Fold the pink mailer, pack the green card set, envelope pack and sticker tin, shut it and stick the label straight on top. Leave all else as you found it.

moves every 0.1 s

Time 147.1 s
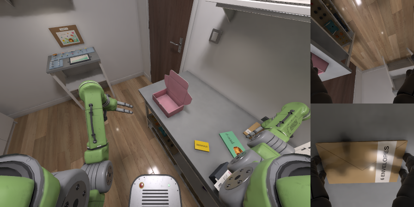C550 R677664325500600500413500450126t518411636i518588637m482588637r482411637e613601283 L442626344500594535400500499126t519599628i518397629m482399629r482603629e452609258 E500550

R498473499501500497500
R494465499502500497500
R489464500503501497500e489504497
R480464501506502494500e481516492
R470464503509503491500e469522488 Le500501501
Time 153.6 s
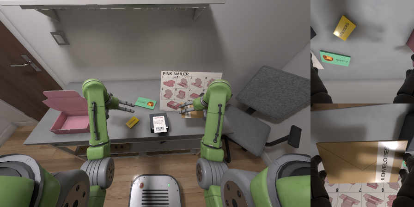C550 R564625345499594535400500499126t518412637i518588637m482589637r482412637e556612262 L446626349500594534400499503126t519599628i518397629m482399629r482603629e453609262 E500550

L534507543500510501500
L537507544500510501500
L538507541501509501500
L539507539501509501500
L539510537500509501500
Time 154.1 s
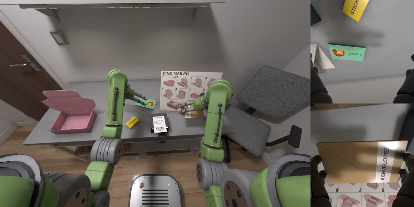C550 R564625344500594535400500499126t518412637i518588637m482589637r482412637e556611261 L465631370504594533402497520126t519599628i518397629m482399629r482603629e457608280 E500550

L539514537497508501500
L537520537492506502500
L534524537488505502500
L529524532488503502500
L523520524490502502500
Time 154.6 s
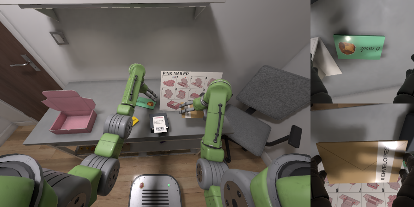C550 R564625344500594534400500499126t518412637i518588637m482589637r482412637e556611260 L481642387503599515404498528126t519599628i518397629m482399629r482603629e465598302 E500550

L513511512
L504503503499501500500
L500499499
hold
hold
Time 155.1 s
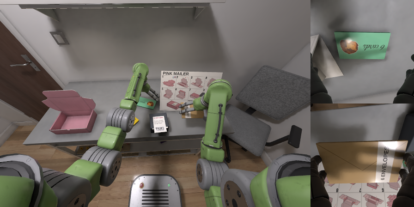C550 R564625344499594535400500499126t518412637i518588637m482589637r482412637e556611261 L484644390502599512405499530126t519599628i518397629m482399629r482603629e468594308 E500550

L500516500496500501500t499501500i500501501m500499500r500499501
L500532501493500502500m500499500
L501536501492500502500m500501500
L501528500493500501500i500501500r500499500
L500515499
